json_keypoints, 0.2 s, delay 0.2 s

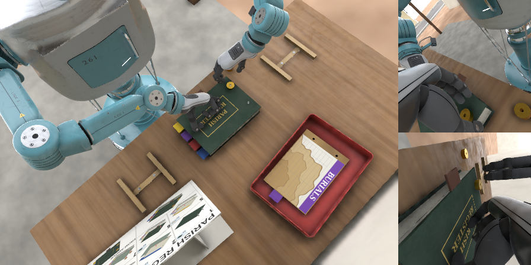R 503 141 859, 58 5 -82, -8 100 0, 30, tips 14 16 107, 16 78 107, 6 44 74. L 429 280 897, 0 0 -100, 22 98 0, 42, tips 15 -18 124, 24 -75 125, 6 -75 125. Base. Camera 807 -22 1711, -33 12 -94, 59 80 -10
{"right": {"points": [433.4, 134.9, 956.6, 504.7, 115.9, 858.8, 500.5, 165.6, 858.8], "thumb": [14.1, 16.0, 107.1], "index": [16.0, 77.9, 107.0], "middle": [6.2, 43.7, 73.9]}, "left": {"points": [428.5, 279.7, 1017.4, 435.5, 310.3, 897.5, 421.8, 249.9, 897.3], "thumb": [15.5, -18.3, 124.1], "index": [23.9, -75.3, 125.4], "middle": [6.1, -75.1, 124.8]}, "base": [0.0, 0.0, 0.000]}

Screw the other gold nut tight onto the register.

{"right": {"points": [434.9, 133.5, 950.2, 506.1, 113.8, 852.3, 501.7, 164.1, 852.1], "thumb": [15.0, 14.7, 108.2], "index": [16.0, 77.8, 108.1], "middle": [6.2, 43.8, 74.1]}, "left": {"points": [384.4, 314.5, 1001.2, 383.5, 345.6, 881.3, 384.5, 283.7, 881.2], "thumb": [15.4, -18.6, 124.0], "middle": [6.3, -75.0, 124.7]}, "base": [-0.1, 0.1, 0.000]}
